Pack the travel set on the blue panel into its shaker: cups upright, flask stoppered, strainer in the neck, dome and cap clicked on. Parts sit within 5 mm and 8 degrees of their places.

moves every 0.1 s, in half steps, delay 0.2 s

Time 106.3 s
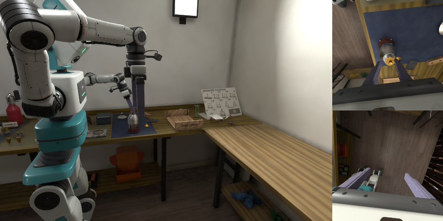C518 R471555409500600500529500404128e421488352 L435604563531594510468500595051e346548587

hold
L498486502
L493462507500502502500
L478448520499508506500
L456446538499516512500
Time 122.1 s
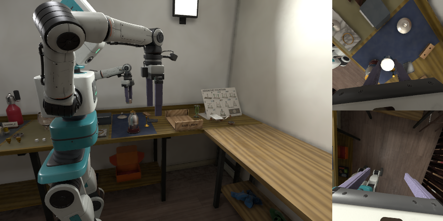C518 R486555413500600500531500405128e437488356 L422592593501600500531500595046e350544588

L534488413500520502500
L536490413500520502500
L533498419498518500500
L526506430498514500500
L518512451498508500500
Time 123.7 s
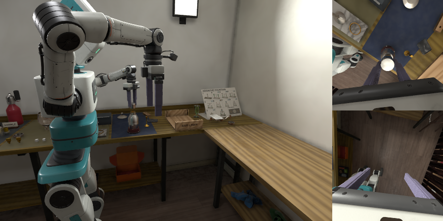C518 R486555413500600500531500405128e437488356 L435594562500600500550500586046e369550590

L500526500
L500522500
L502514500
L500510500
L500516500
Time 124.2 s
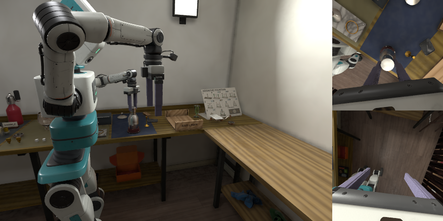C518 R486555413500600500531500405128e437488356 L435601563500600500550500587046e368552590

L502520500
L500520500
hold
hold
hold
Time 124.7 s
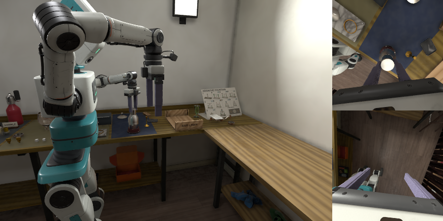C518 R486555413500600500531500405128e437489356 L435604562500600500550500586046e367553590

hold
L500508502
L500514500
L500518500
L500518500
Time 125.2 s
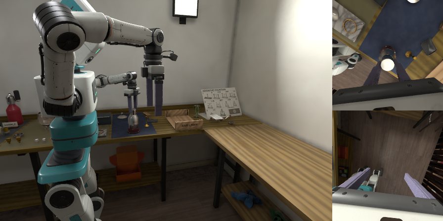C518 R486555413500600500531500405128e437488356 L435605563500600500550500586046e367553590

L500526500
L500532500
L500530500500502502500
hold
hold
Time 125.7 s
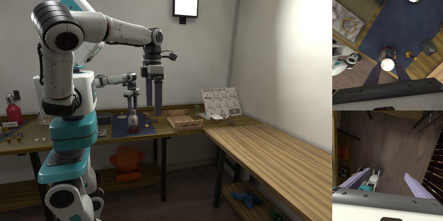C518 R485555413500600500531500405128e437488356 L435606563501600500550500587047e366553590

hold
L500520500
L500514500
L500506500
L500500500
hold
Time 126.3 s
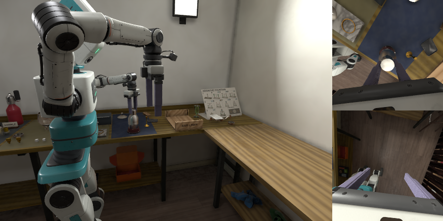C518 R485555413500600500531500405128e437489356 L435606563500600500550500586046e366553590

hold
L500500500
hold
L500500500500500502534
hold
hold
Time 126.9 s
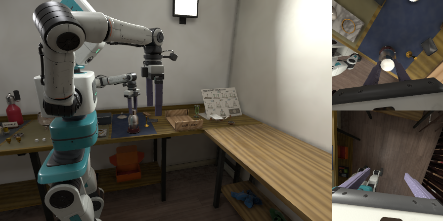C518 R486555413500600500531500405128e437488356 L435606563500600500551500586046e366553590

hold
L500500500500500500500
hold
L500496500
L500476500
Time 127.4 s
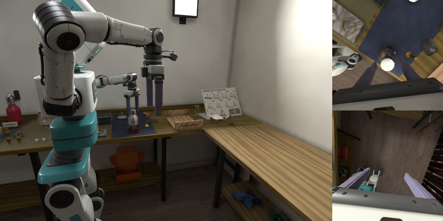C518 R486555413500600500531500405128e437488356 L435606563500600500551500586080e367553590

L502452498e512486501
L503430492
L503416484
L509418467e544474500
L514430451e554462497
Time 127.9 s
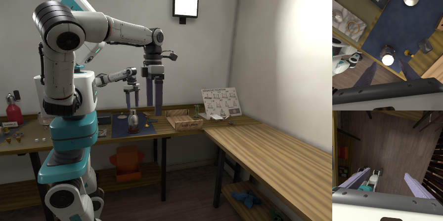C518 R486555413500600500531500405128e437488356 L436592561500600500551500586080e371550590

Re500500500 L514448453e547462494
L511466463e535470493
L506484478e516486497
Le506496499
hold
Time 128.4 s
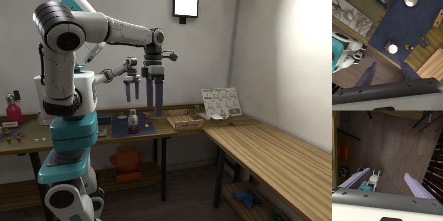C518 R486555413500600500531500405128e437489356 L439579550500600500551500586080e382542589

hold
hold
hold
hold
hold
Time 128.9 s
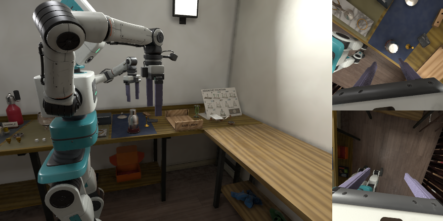C518 R486555413500600500531500405128e437488356 L439579550500600500551500586080e382542589

hold
hold
hold
hold
hold
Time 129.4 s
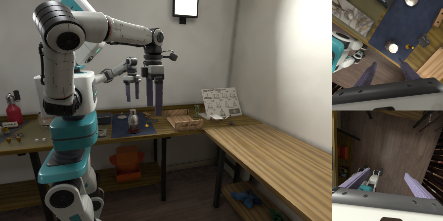C518 R486555413500600500531500405128e437488356 L439579550500600500551500586080e382542589

done
